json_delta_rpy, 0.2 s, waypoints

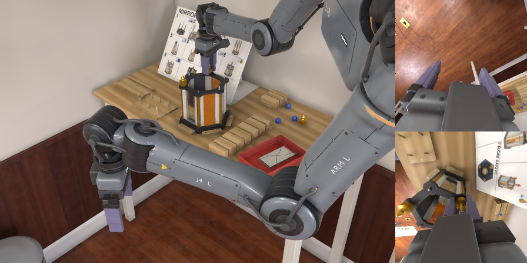R 331 -711 174, 0 0 -100, -61 -80 0, 26. L 496 63 246, 0 0 -100, 0 -100 0, 94. Base. Camera 281 712 917, 6 -81 -58, -100 -5 -3

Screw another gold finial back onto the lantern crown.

{"right": {"position": {"x": 0.5, "y": 1.3, "z": 0.0}, "rotation": {"roll": 0.1, "pitch": -0.2, "yaw": -29.6}, "grip": 0.25}, "left": {"position": {"x": 0.5, "y": 0.0, "z": 0.1}}, "base": {"forward": -0.1, "left": 0.0, "turn_left": 0.0}}
